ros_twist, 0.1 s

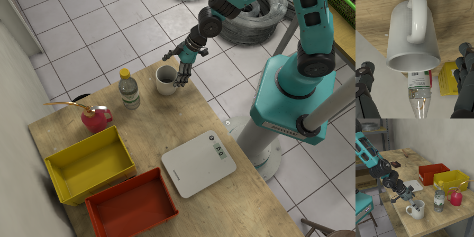R 469 183 107, 38 41 -83, -73 69 1, 105, tips 0 -61 122, 19 60 123, 0 59 124, -19 59 123. Camera 279 720 984, 11 -38 -92, -94 -35 3

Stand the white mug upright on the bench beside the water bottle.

twist: {linear: {x: -0.067, y: -0.072, z: 0.199}, angular: {x: 0.00, y: 0.00, z: 0.00}}
gripper: {position: 0.106}
thumb: {thumb_x: 0.000, thumb_y: -0.009, thumb_z: 0.000}
index: {index_x: 0.000, index_y: 0.020, index_z: 0.000}
middle: {middle_x: 0.000, middle_y: 0.009, middle_z: 0.001}
ring: {ring_x: 0.000, ring_y: 0.020, ring_z: 0.000}
